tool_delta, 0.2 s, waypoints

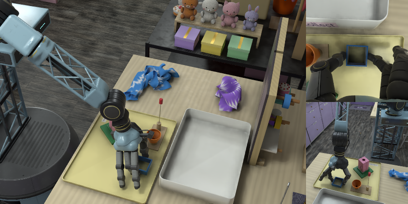R -20 1217 967, 33 93 -13, -34 0 -94, 58, tips 0 -42 176, 30 107 170, 0 39 178, -30 107 170. Base. Camera 2029, 1 69 73, 100 -2 0

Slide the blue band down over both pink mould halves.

R507500477499500502485t500511498i500492504m500485497r500492505
